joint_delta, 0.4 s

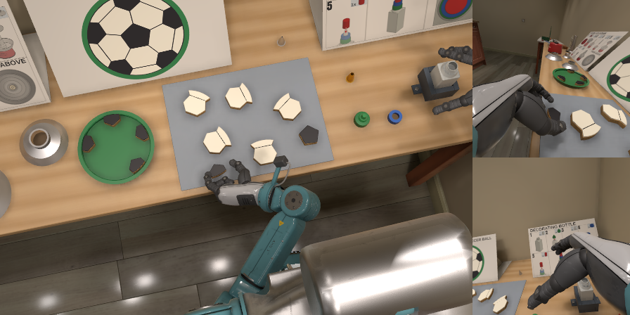R joints -3 41 29 137 65 -64 55, 437 -297 271, 36 72 -59, 92 -36 13, 96, tips 15 -12 123, 21 106 124, 4 106 125. L joints 6 -1 -45 104 -65 -108 148, 408 162 44, 76 20 -62, 26 -97 0, 30, tips 15 -16 125, 15 -78 125, 6 -43 74. Torso joints 311. Base. Camera 106 194 1352, 24 -5 -97, -22 -98 0

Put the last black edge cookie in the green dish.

R500500500500500500500500 L493508513470514529532503t501502500i500498500m500500500 B500500500
